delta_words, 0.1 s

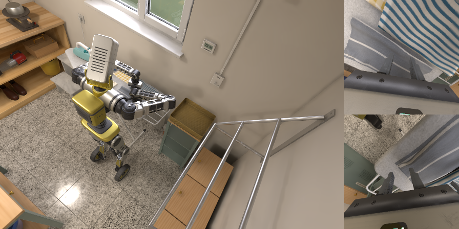R -73 1267 955, 12 99 12, -50 -5 86, 42. L -109 1251 1119, 0 100 3, 98 1 -22, 42. Base. Camera 2195, 14 80 58, 98 -18 0

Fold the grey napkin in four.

R right 3 down 4 away 2 ccw 10 tipright 1 L right 28 down 4 near 14 cw 9
